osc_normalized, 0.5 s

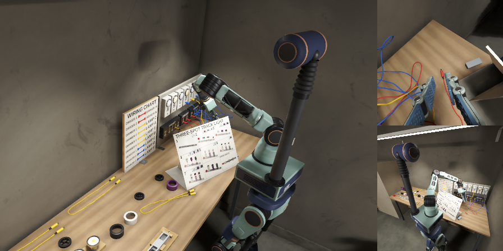R 488 -198 203, -20 -50 -84, -93 36 1, 25. Base. Camera -420 1192 1036, 55 -68 -48, -74 -67 10

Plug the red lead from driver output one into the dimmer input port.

[-0.051, -0.184, -0.578, -0.125, 0.055, -0.029, 0.64, 0.000, 0.000, 0.000]
